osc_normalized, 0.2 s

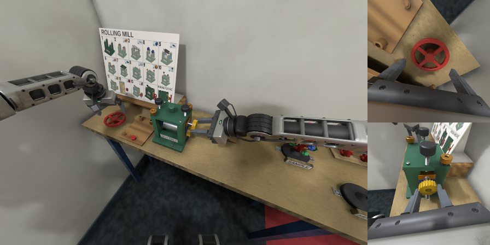R 455 -58 947, 47 74 -48, 88 -40 26, 39. L 597 347 908, 26 3 -97, -10 99 0, 110. Base. Camera 122 -1 1292, 72 -1 -70, -1 -100 0

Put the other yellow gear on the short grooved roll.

[0.002, 0.007, -0.003, 0.000, 0.000, 0.000, 0.47, 0.000, 0.000, 0.000, 0.000, 0.000, 0.000, -1.00, 0.000, 0.000, 0.000]
